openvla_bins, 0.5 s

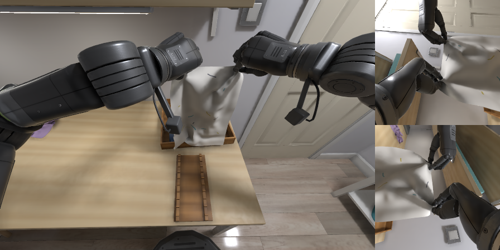R 148 -165 375, -10 -23 97, -88 -43 -19, 0, tips 15 36 125, 22 50 126, 3 50 127, -13 47 121, -28 49 109. L -11 -153 363, -9 -23 97, -84 54 5, 0, tips 15 -40 124, 22 -55 127, 4 -51 125, -13 -47 122, -28 -49 109. Base. Head -3 36. Camera 497, 1 -69 -72

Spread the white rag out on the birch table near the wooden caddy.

125 120 157 130 129 127 0 128 128 128 128 128 128 128 128 128 128 128 128 128 128 128 125 120 157 129 128 129 0 128 128 128 128 128 128 128 128 128 128 128 128 128 128 128 128 128 128 128 128
